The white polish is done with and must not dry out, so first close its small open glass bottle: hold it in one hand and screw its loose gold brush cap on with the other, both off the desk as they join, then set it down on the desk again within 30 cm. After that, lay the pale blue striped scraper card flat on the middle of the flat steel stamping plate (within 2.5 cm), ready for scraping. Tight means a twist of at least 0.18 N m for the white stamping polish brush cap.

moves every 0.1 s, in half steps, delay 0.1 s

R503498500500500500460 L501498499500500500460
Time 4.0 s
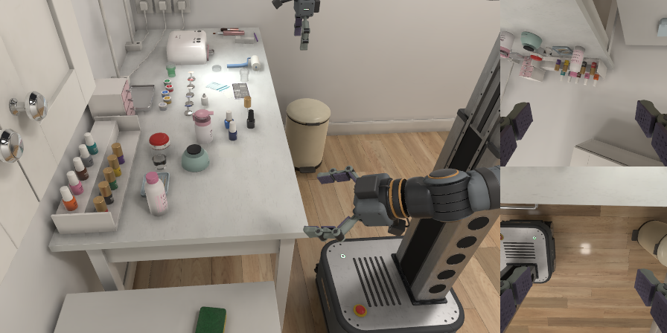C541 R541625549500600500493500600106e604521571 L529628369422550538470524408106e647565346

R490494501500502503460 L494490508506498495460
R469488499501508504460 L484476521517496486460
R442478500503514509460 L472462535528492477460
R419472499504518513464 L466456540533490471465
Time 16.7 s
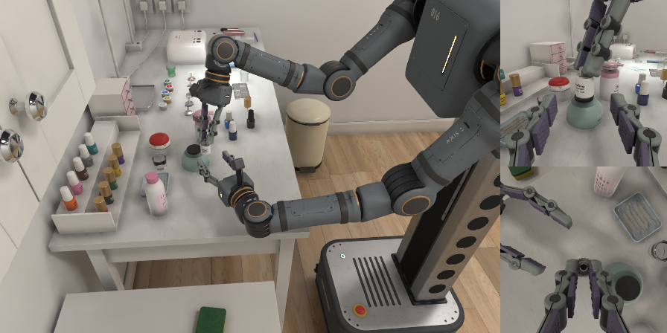C541 R470648449480592465414500551012e558623480 L476658435451500587587500549060e584638390

L494496520503500500488
L485496536
L476496550
L475496552
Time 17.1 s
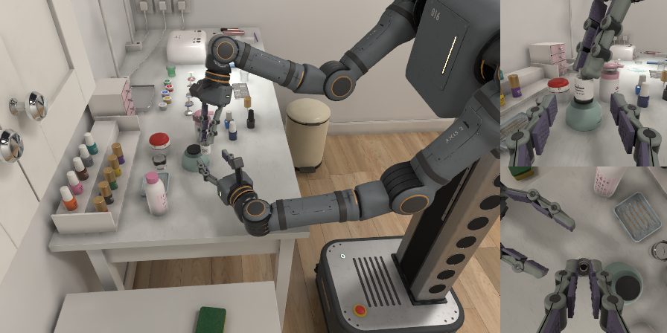C541 R470648449480592465414500551012e558623480 L475658438451499587587500549056e581637392

L477496546
L482496539
L489496527
R503498500 L494498514
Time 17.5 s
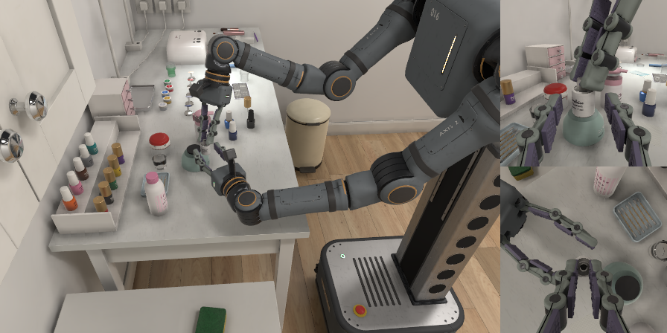C541 R470648449480592465414500551012e558623480 L471658445451499587587499549048e577634395

hold
hold
hold
L503498500500502500460
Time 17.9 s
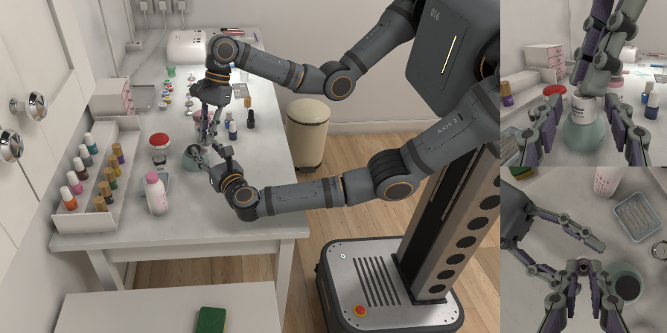C541 R470648449480592465414500551012e558623480 L470658446451499587587500549048e576633395

L503498500500502500460
L503498500500500500460
hold
L503496500500500500461
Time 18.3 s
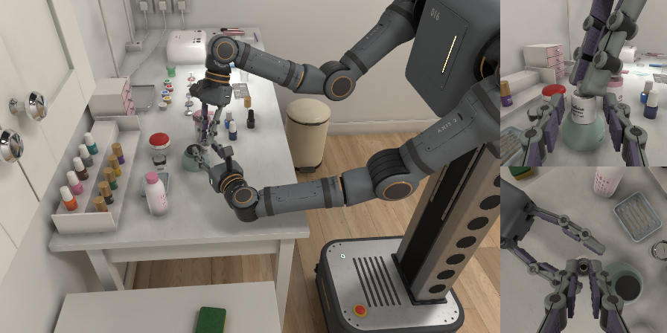C541 R470648449480592465414500551012e558623480 L470658446451499587587499549033e576633395

hold
hold
hold
hold
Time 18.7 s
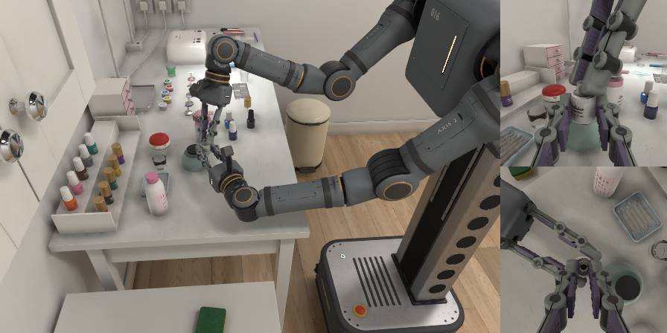C541 R470648449480592465414500551012e558623480 L470658446451499587587499549024e576633395

hold
R503498500499500501522
hold
hold
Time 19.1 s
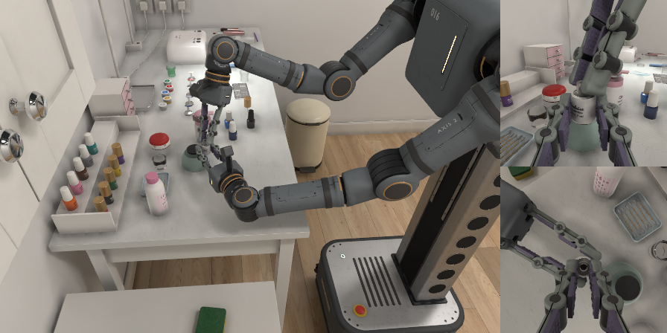C541 R470648449479591465414500551013e559623480 L470658446451499587587500549024e576633395

R503498500500500500500
hold
hold
R505484506
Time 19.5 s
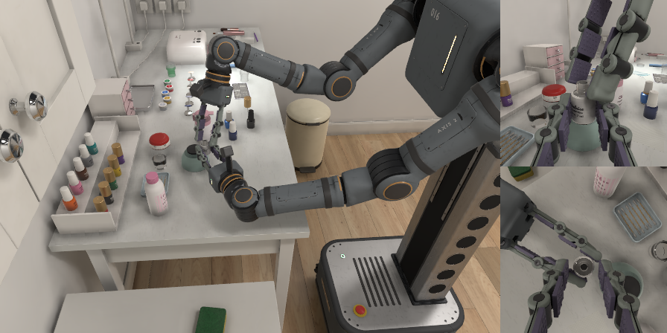C541 R470648449479591465414500551034e559623480 L470658446451499587587499549024e576633395

R511460517
R517444533499510499522
R523448550496524498500
R524468563494536497500
